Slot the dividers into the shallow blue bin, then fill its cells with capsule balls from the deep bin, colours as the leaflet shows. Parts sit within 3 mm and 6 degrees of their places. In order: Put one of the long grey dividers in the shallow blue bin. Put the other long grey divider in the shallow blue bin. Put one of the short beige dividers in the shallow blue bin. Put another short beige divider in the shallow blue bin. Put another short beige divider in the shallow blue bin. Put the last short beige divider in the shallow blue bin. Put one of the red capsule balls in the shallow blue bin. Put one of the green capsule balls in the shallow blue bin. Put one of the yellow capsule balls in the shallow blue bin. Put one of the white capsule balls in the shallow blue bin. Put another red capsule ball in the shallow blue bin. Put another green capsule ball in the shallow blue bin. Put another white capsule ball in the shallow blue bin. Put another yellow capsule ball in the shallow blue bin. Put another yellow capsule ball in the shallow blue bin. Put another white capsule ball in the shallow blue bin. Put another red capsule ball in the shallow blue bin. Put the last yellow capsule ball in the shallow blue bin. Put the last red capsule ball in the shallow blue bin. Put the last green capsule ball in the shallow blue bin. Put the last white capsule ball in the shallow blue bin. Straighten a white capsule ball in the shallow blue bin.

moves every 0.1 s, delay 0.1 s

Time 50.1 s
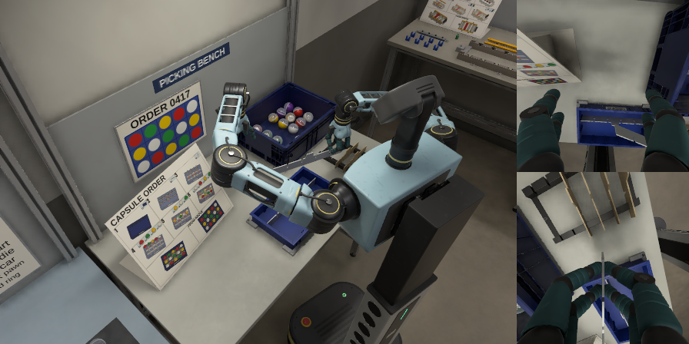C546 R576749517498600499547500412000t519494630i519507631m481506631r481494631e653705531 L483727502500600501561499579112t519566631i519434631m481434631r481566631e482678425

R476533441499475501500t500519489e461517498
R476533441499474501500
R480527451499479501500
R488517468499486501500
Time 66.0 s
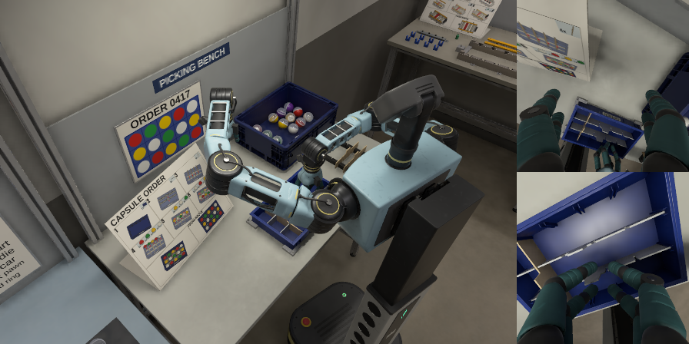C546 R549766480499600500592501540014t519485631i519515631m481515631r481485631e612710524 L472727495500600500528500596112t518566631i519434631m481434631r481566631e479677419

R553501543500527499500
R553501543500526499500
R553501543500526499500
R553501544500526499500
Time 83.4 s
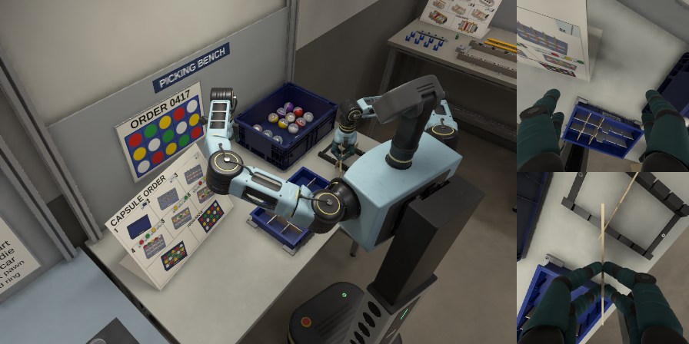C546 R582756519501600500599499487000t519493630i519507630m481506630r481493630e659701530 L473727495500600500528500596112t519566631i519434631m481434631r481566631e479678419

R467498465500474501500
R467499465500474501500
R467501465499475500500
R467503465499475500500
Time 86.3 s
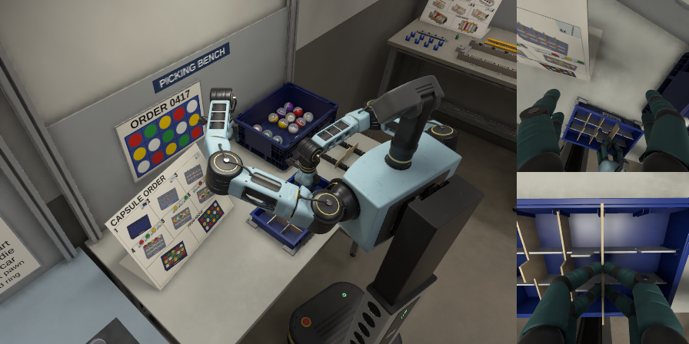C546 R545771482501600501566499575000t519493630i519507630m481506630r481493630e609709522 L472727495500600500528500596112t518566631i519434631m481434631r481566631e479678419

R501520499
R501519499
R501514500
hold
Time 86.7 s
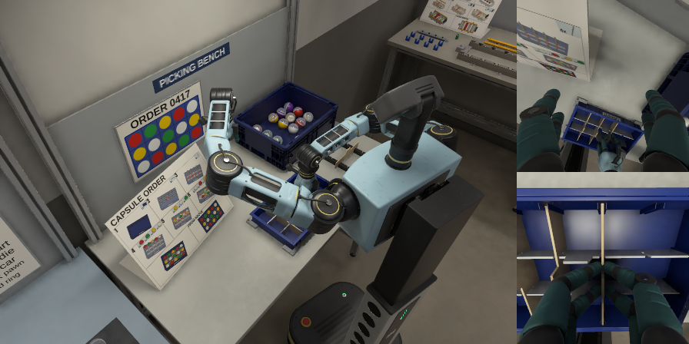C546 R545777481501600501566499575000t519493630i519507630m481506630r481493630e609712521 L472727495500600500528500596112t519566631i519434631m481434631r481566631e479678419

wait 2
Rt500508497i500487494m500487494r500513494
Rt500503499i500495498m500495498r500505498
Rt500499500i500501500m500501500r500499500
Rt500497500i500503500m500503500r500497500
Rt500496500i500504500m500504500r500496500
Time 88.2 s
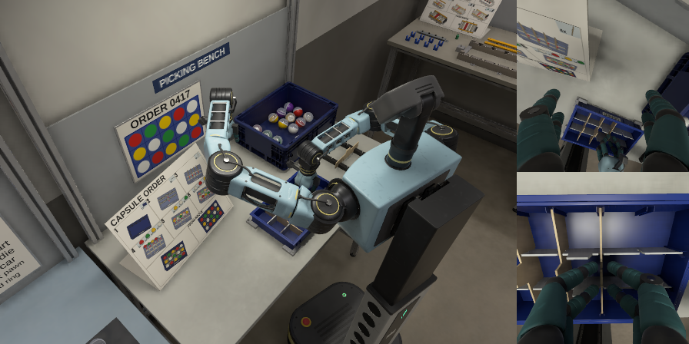C546 R545771482500600501566500575011t519486630i519514631m481514631r481486630e609710522 L472727495500600500528500596112t519566631i519434631m481434631r481566631e479678419

R526487531499521500500
R530495535500524500500
R531499537500525499500
R532500537500526499500
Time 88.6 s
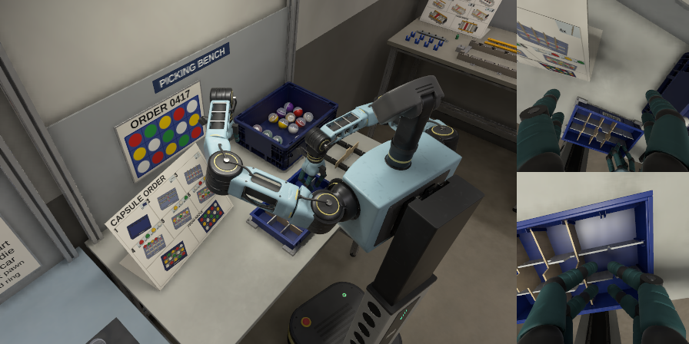C546 R553766491500600500581500559012t519486630i519514631m481514631r481486630e619707527 L472727495500600500528500596112t518566631i519434631m481434631r481566631e479678419

R531500537500526499500
R531500537500526500500
R531501537500526500500
R532501537500526500500
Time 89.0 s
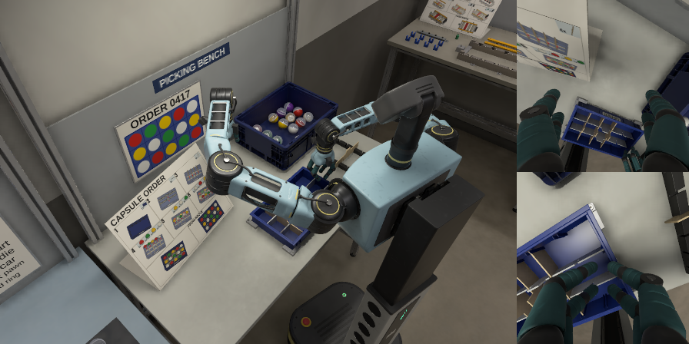C546 R562766504500600500595500533012t519486630i519514631m481514631r481486630e632706531 L472727495500600500528500596112t519566631i519434631m481434631r481566631e479678419

R532501537500525499500
R531500538500525499500
R531500537501525499500
R531500537501526500500
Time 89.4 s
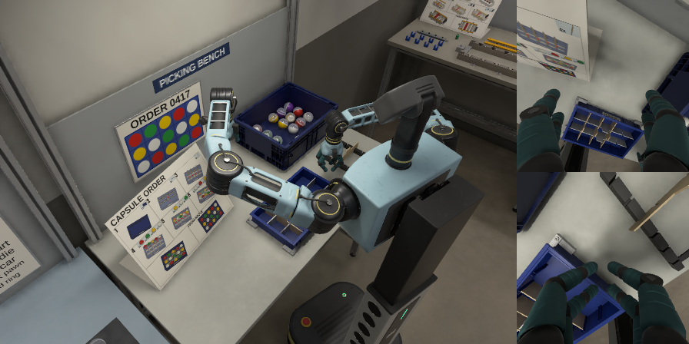C546 R572766516500600499600500505012t519486630i519514631m481514631r481486630e646706531 L473727495500600500528500596112t518566631i519434631m481434631r481566631e479678419

R531501537501526500500
R531501537500526500500
R531500537500525499500
R531500537500525499500
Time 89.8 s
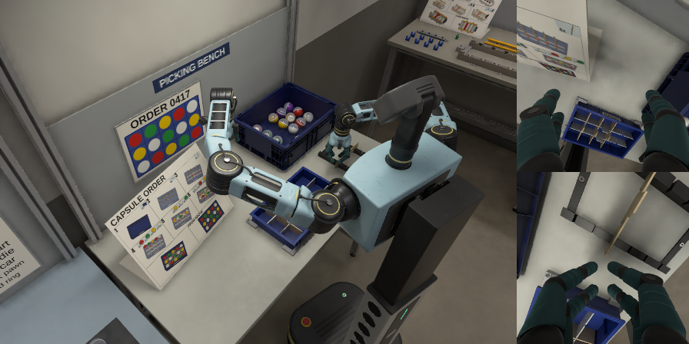C546 R582767528500600500597500476012t519486630i519514631m481514631r481486630e657704530 L473727495500600500528500596112t519566631i519434631m481434631r481566631e479678419

R531500537501525499500
R531501537501526500500
R531500537501526500500
R530500535500525500500
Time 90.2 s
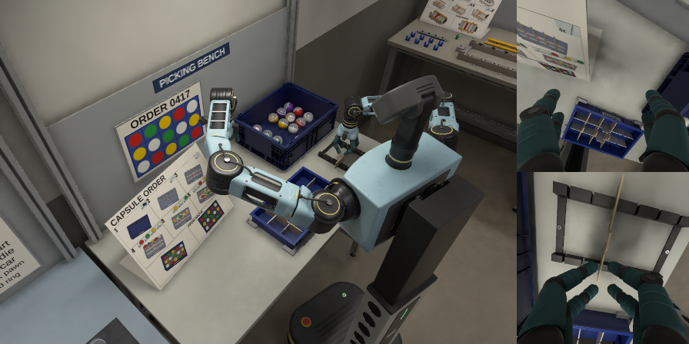C546 R592767541500600500586500449012t519486630i519514631m481514631r481486630e666703527 L473727495500600500528500596112t518566631i519434631m481434631r481566631e479678419

R522500525500517500500
hold
R504499504501504500500
R500499500
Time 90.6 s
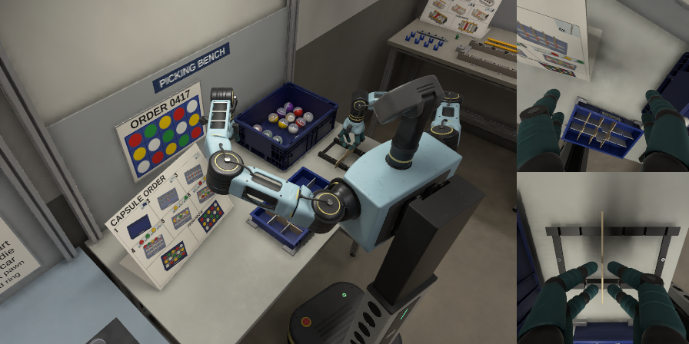C546 R599767549500600499575500434012t519486630i519514631m481514631r481486630e671702525 L473727495500600500528500596112t519566631i519434631m481434631r481566631e479678419

R500499499
hold
hold
R500505499
R499510498
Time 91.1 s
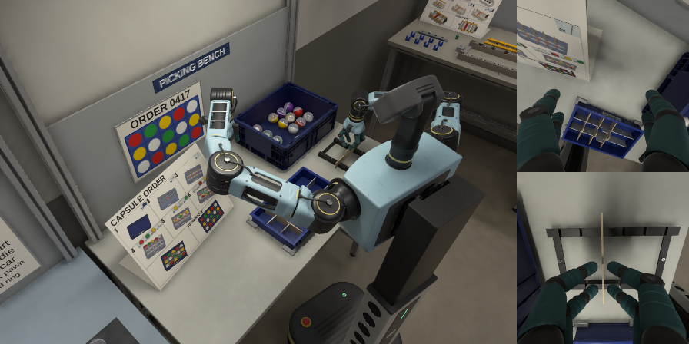C546 R599767549500600500575500434012t519486630i519514631m481514631r481486630e671702525 L473727495500600500528500596112t518566631i519434631m481434631r481566631e479678419

R499517498e495502502
R500521498
R501524499
R501524499
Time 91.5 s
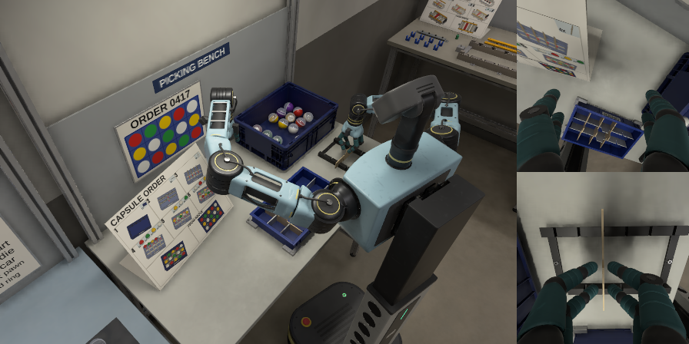C546 R598773548500600500575500434012t519486630i519514631m481514631r481486630e670703525 L473727495500600500528500596112t519566631i519434631m481434631r481566631e479678419

R501517499500500500500
hold
R500503499
hold
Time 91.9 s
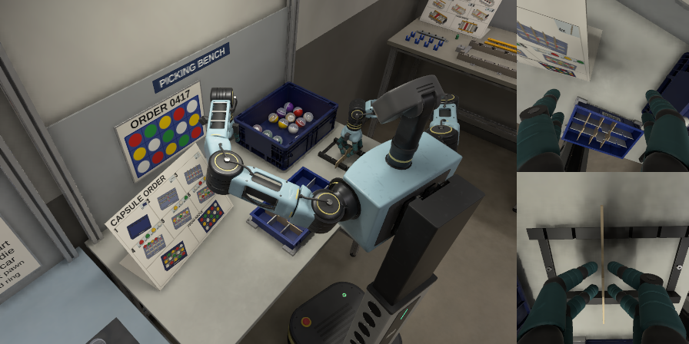C546 R598778549500600500575500434012t519486630i519514631m481514631r481486630e669705526 L473727495500600500528500596112t518566631i519434631m481434631r481566631e479678419

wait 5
R500499498
hold
hold
hold
Rt500504500i500496500m500496500r500504500
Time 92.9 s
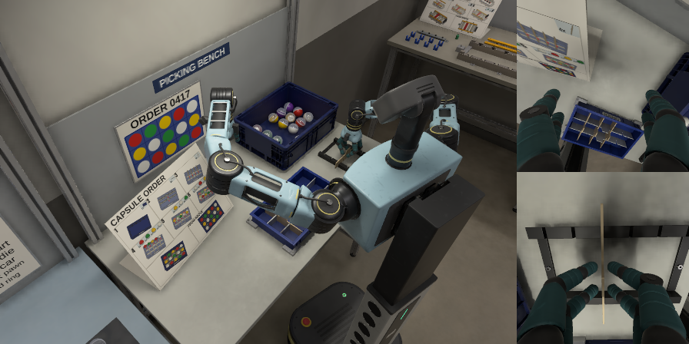C546 R598778548500600500575500434012t519486630i519514631m481514631r481486630e669705526 L473727495500600500528500596112t518566631i519434631m481434631r481566631e479678419

hold
Rm500496500
Rt500504500i500496500m500495500r500504500
Ri500496500
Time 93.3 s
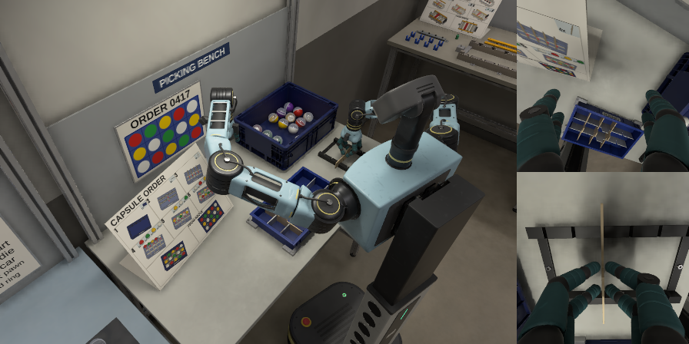C546 R598778548500600500575500434005t519489630i519510631m481510631r481489630e669705526 L473727495500600500528500596112t519566631i519434631m481434631r481566631e479678419

Rt500504500m500495500r500504500
Rt500499500m500501500r500504500
Rt500502499i500497499m500496498r500503499
Rt500506497i500489495m500489494r500509495
Rt500511494i500483491m500481490r500515491
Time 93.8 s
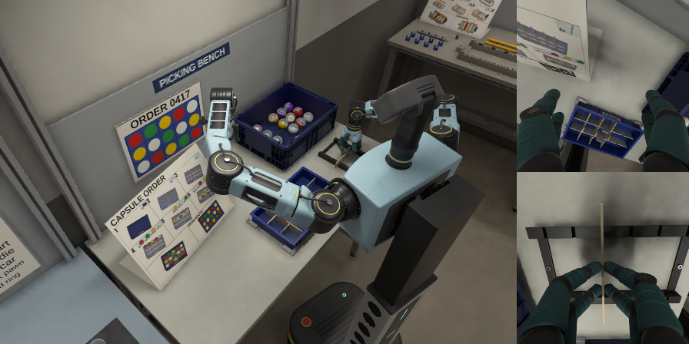C546 R598778548500600500575500434001t519491631i519508631m481509631r481492631e669705526 L473727495500600500528500596112t518566631i519434631m481434631r481566631e479678419

R500496499t500512494i500482490m500481490r500517491
R500477498t500511495i500483491m500482491
R498459495500498500500
R492456488500491500500
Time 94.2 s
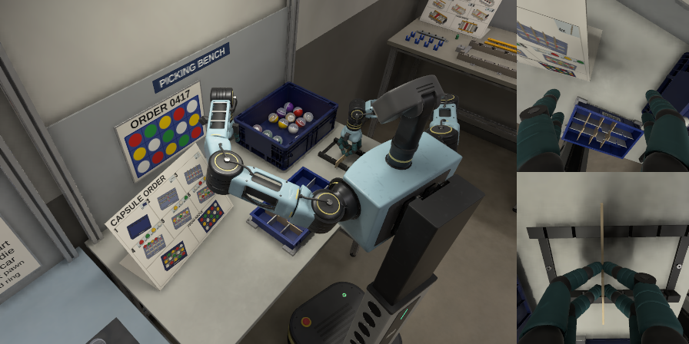C546 R598777548500600500575500434000t519493630i519507630m481507630r481493630e669704526 L473727495500600500528500596112t518566631i519434631m481434631r481566631e479678419

R486466480500484500500
R480478473500478500500
R477485470500476500500
R476488468500475499500
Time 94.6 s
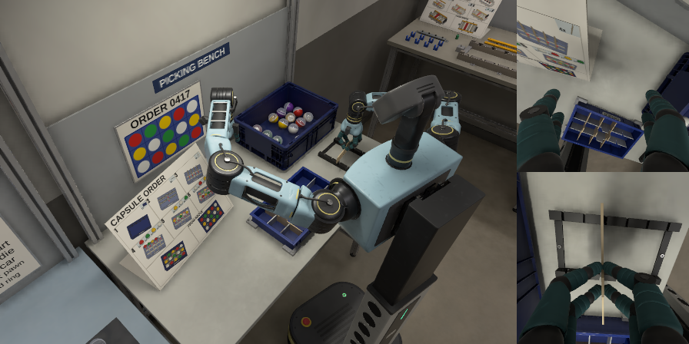C546 R594765543500600500583500445000t519493630i519507630m481506630r481493630e669701526 L473727495500600500528500596112t518566631i519434631m481434631r481566631e479678419

R477489468500475500500
R477490467499474500500
R477491468499474500500
R477493468499474500500
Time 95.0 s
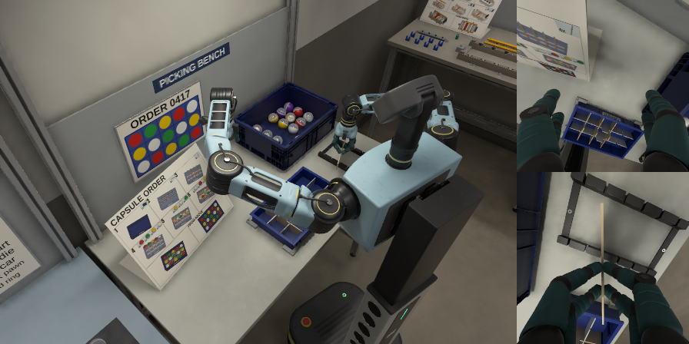C546 R587761533500600500595500470000t519493630i519507630m481506630r481493630e663702528 L473727495500600500528500596112t519566631i519434631m481434631r481566631e479678419

R476495468500475500500e473499507
R476497468500475500500
R477498468500475500500
R477499468500475501500
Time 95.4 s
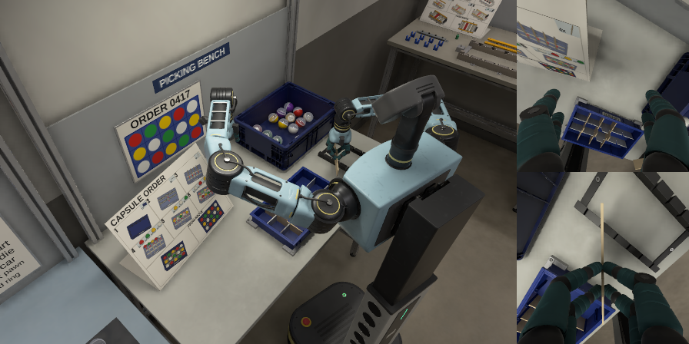C546 R579760523501600500600499498000t519493630i519507630m481506630r481493630e655702531 L473727495500600500528500596112t518566631i519434631m481434631r481566631e479678419

R477500468499475501500
R477502468499475501500
R477503468499475500500
R477503468500474500500
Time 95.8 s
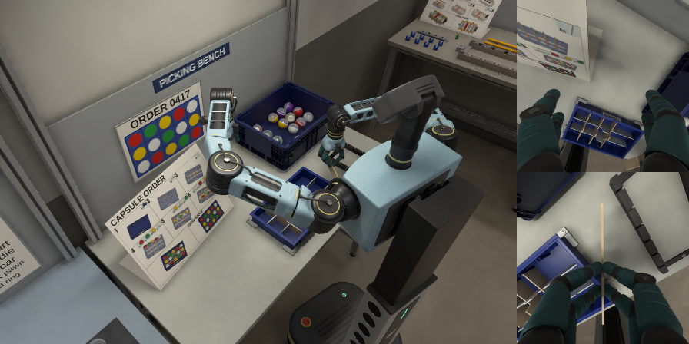C546 R571760513500600500597500526000t519493630i519507630m481506630r481493630e645703532 L473727495500600500528500596112t518566631i519434631m481434631r481566631e479678419

R477504468500475500500
R477505468500475501500
R477505467500475501500
R477505467500475501500
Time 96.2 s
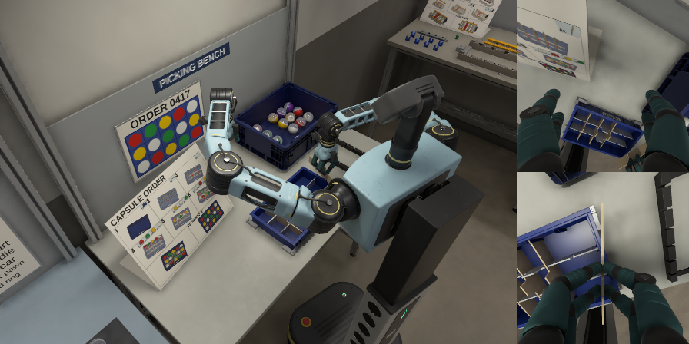C546 R563761503501600500585499552000t519493630i519507630m481506630r481493630e634704531 L473727495500600500528500596112t518566631i519434631m481434631r481566631e479678419

R479505470500476501500
R485503478499482501500
hold
R498500495
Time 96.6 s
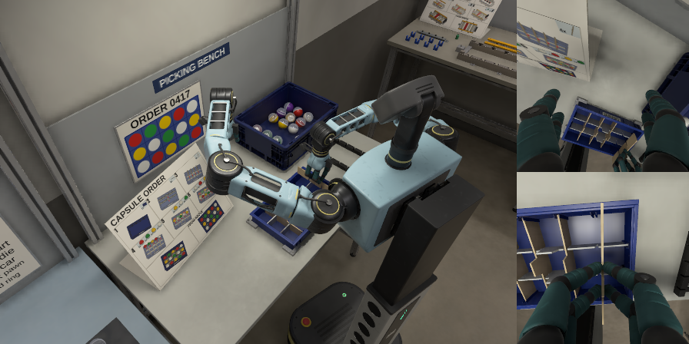C546 R556763494501600500569499573000t519493630i519507630m481506630r481493630e623705529 L472727495500600500528500596112t518566631i519434631m481434631r481566631e479678419

hold
hold
hold
hold
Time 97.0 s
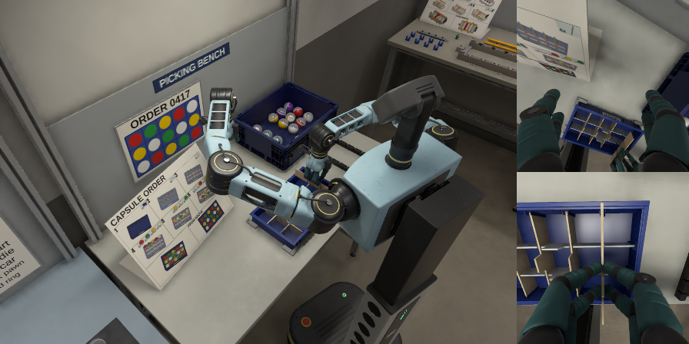C546 R555763492500600499566500575000t519493630i519507630m481506630r481493630e623706529 L472727495500600500528500596112t519566631i519434631m481434631r481566631e479678419

hold
R502500500
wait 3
R501509500501500499500
R500519501502499499500
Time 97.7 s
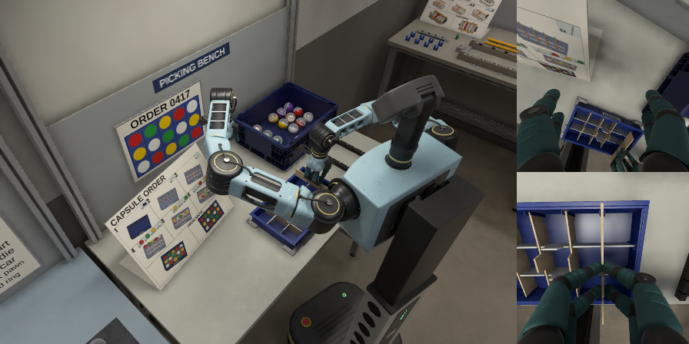C546 R555763493500600499566500575000t519493630i519507630m481506630r481493630e623706529 L472727495500600500528500596112t518566631i519434631m481434631r481566631e479678419

R500525501
R501524500
R502522500
R502521500
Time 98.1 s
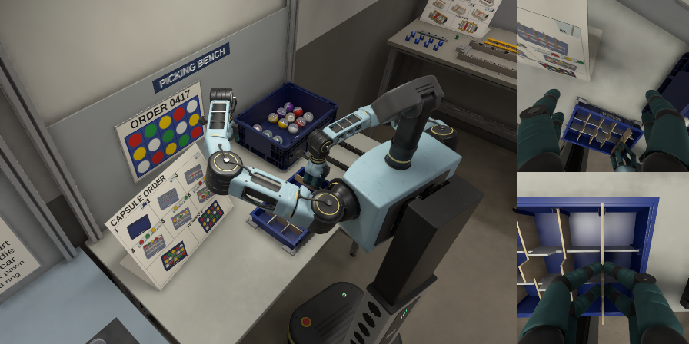C546 R555771493501600501566498576000t519493630i519507630m481506630r481493630e622708528 L472727495500600500528500596112t518566631i519434631m481434631r481566631e479678419

R501521500500500500500
R501520499
R501514499
hold
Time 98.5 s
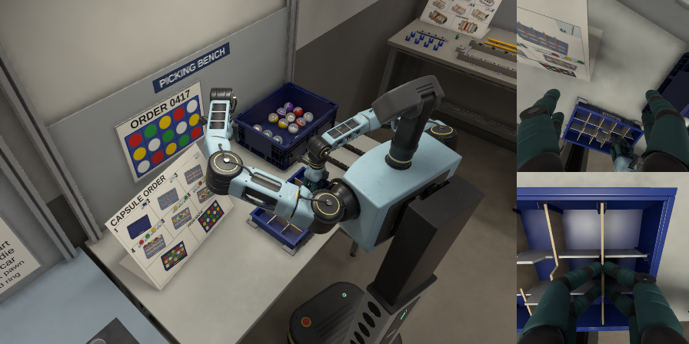C546 R555778493502600501566498576000t519493630i519507630m481506630r481493630e622711527 L472727495500600500528500596112t518566631i519434631m481434631r481566631e479678419

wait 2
Rt500507497i500487494m500487494r500513494
Rt500502499i500496498m500496498r500504498
Rt500499500i500501500m500501500r500499500
Rt500497500i500503500m500503500r500497500
Rt500496500i500504500m500504500r500496500
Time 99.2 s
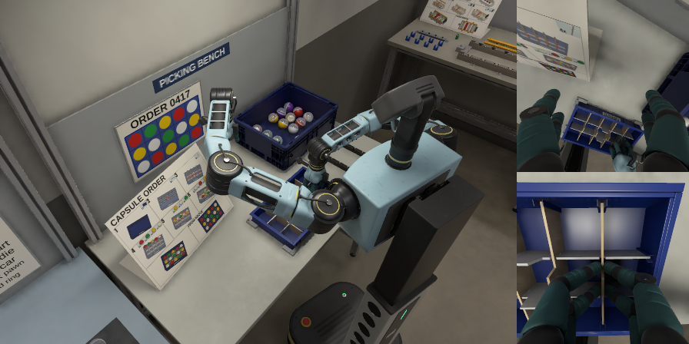C546 R555779493501600501566498576000t519492630i519508630m481508631r481492630e622712527 L472727495500600500528500596112t519566631i519434631m481434631r481566631e479678419

hold
Ri500503500m500504500
Rt500498500i500503500r500498500
R501496500t500498501m500503501r500498501
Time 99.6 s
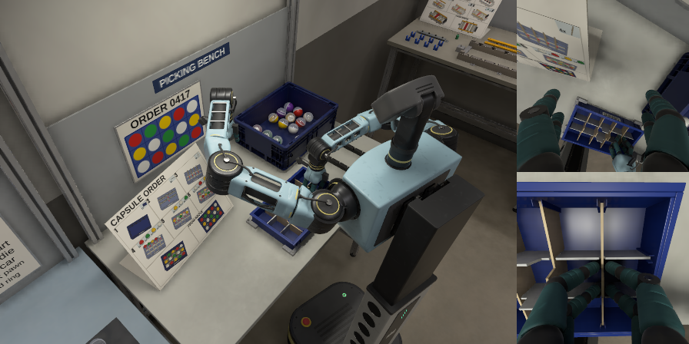C546 R555779493501600501566498576007t519488630i519511630m481511631r481488630e622712527 L472727495500600500528500596112t518566631i519434631m481434631r481566631e479678419

R501480500i500502501
R501461500r500498501
R501447500t500499500m500501500
R501444499
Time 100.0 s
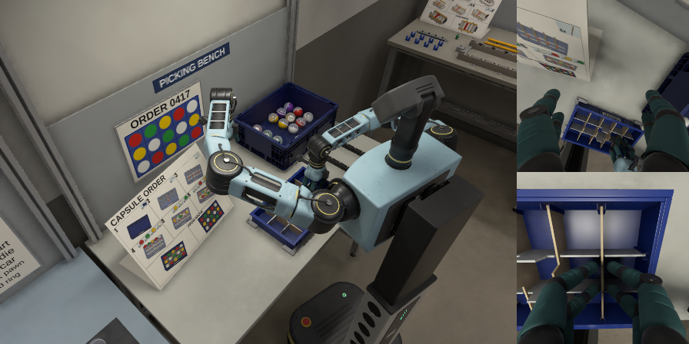C546 R555774493501600501566498575012t519486631i519514631m481514631r481486631e622710527 L472727495500600500528500596112t518566631i519434631m481434631r481566631e479678419

R502458499
R502476499
hold
R501497500
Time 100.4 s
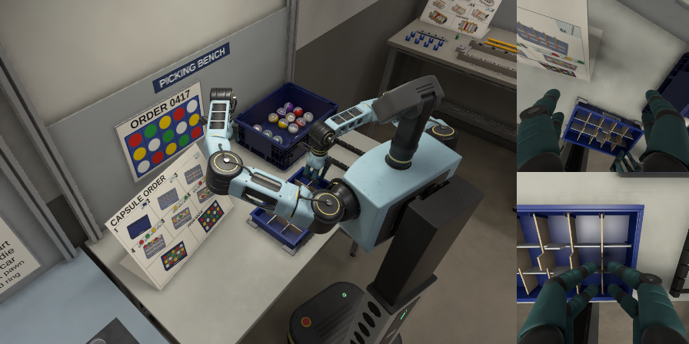C546 R555759493501600501566499576013t519485631i519514631m481514631r481486631e622704529 L472727495500600500528500596112t518566631i519434631m481434631r481566631e479678419

hold
hold
B500499503
B498496511
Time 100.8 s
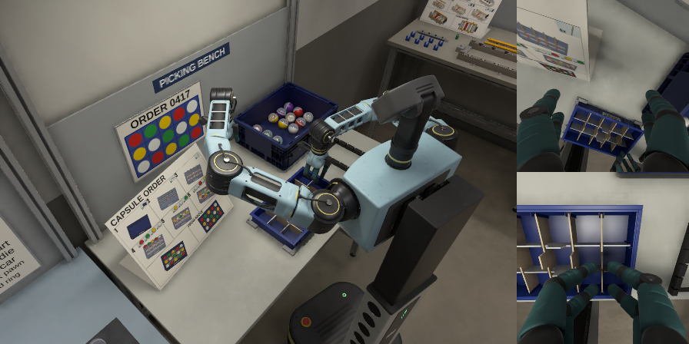C546 R555759493501600501566498576013t519485631i519514631m481515631r481486631e622703529 L472727495500600500528500596112t518566631i519434631m481434631r481566631e479678419

B496491524
B494485537
B493480548
B492477557
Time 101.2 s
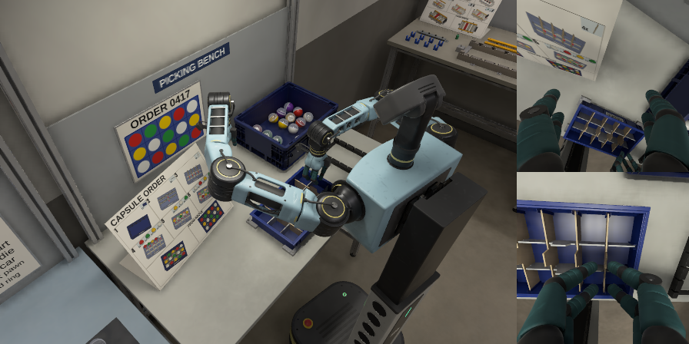C546 R554759490501600501561498580013t519485631i519514631m481515631r481486631e618703531 L471727488500600500522500597112t518566631i519434631m481434631r481566631e483678412

B491474566
B490471573
B490469577
B489468579
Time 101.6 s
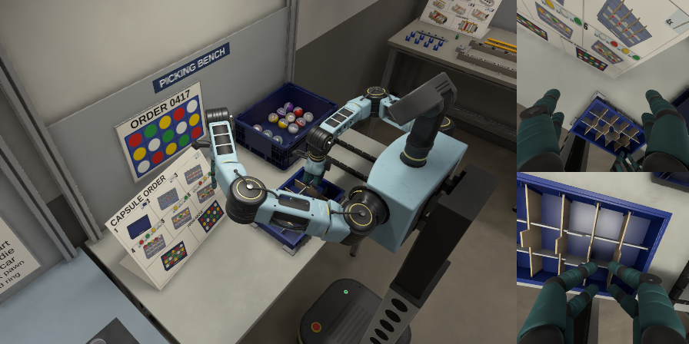C546 R552759484501600501545498589013t519485631i519514631m481515631r481486631e608703535 L471727465500600500504500600112t518566631i519434631m481434631r481566631e497678393

B489468580
B490469578
B491471573
B491474566
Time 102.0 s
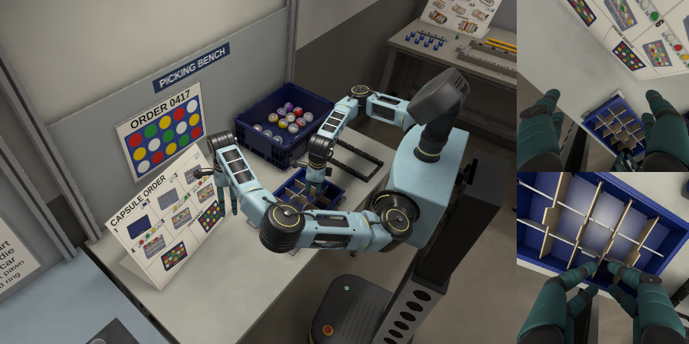C546 R552759475501600502523498597013t519485631i519514631m481515631r481486631e593703537 L477727438500600500481500598112t519566631i519434631m481434631r481566631e518678374

B491477558
B493481548
B495485537
B496491524
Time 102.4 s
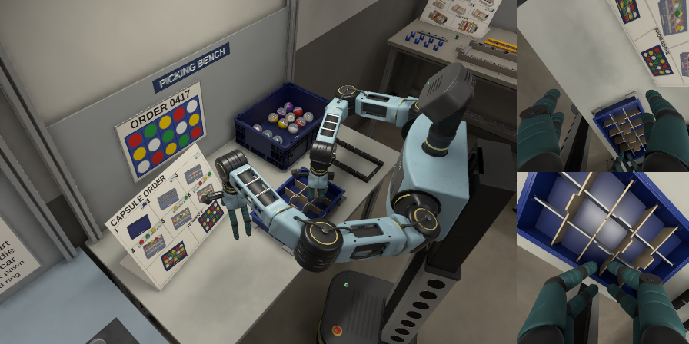C546 R552759468500600502506498600013t519485631i519514631m481515631r481486631e583704537 L485727419500600500464500593112t519566631i519434631m481434631r481566631e537678363

B498496511
hold
hold
hold
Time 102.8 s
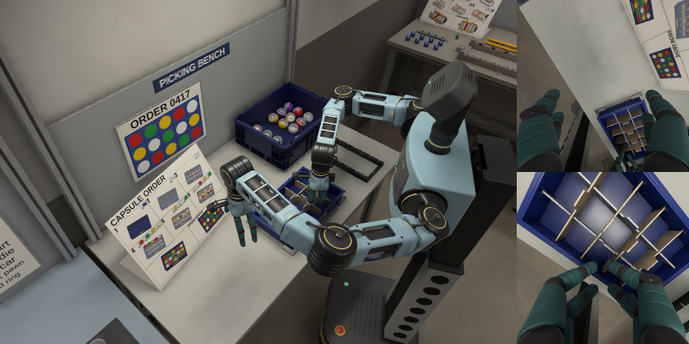C546 R552759466500600502501498600013t519485631i519514631m481515631r481486631e580703537 L488727415500600500460500592112t518566631i519434631m481434631r481566631e542678361

hold
hold
R499489521500504500500t500490501i500510500m500510500r500490500
R496479541500507500500t500485501i500515500m500515500r500485500
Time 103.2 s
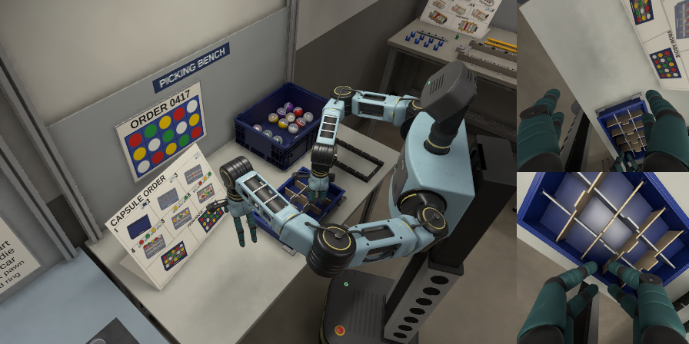C546 R552759466500600502501498600013t519485631i519514631m481515631r481486631e580703537 L488727415500600500460500592112t518566631i519434631m481434631r481566631e542678361

R494470557500510500500t500487500
R494468564500511500500
R495466566500511500500
R494466565500512500500
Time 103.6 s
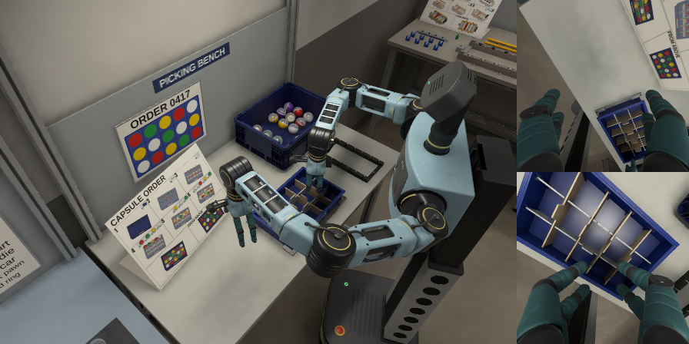C546 R550751481500600501510499599041t519471631i519528631m481528631r481472631e588700547 L488727415500600500460500592112t518566631i519434631m481434631r481566631e542678361

R494466565500512500500
R493466565500512500500
R494466565500511500500
R494466565501511500500
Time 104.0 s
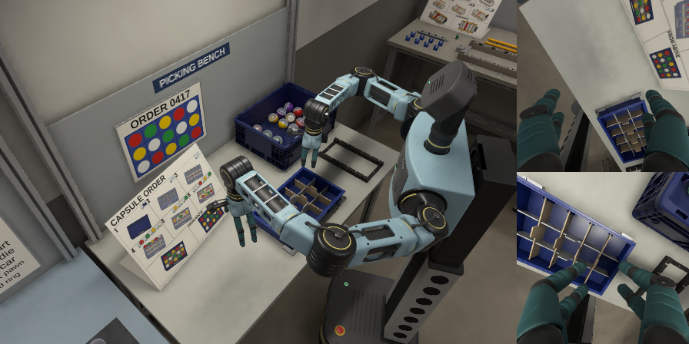C546 R548741502500600500523500597042t519471631i519529631m481529631r481471631e600695557 L488727415500600500460500592112t519566631i519434631m481434631r481566631e542678361

R494466565501511500500
R493466565501512500500
R493466565500512500500
R494466565500512500500
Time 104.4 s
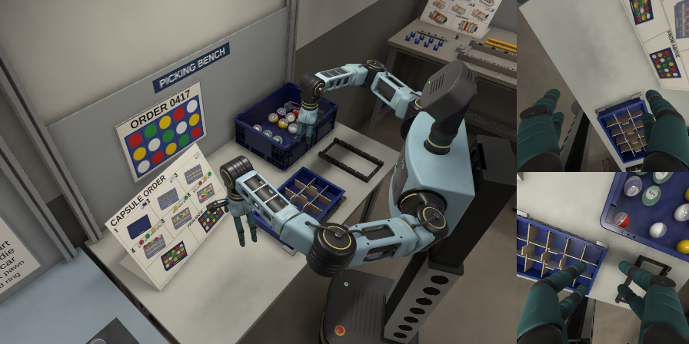C546 R546730523500600500535500594042t519471631i519529631m481529631r481471631e609691562 L488727415500600500460500592112t519566631i519434631m481434631r481566631e542678361

R494466565500511500500
R494466565501511500500
R494466564501511500500e502482499
R494466564501512500500e498479497
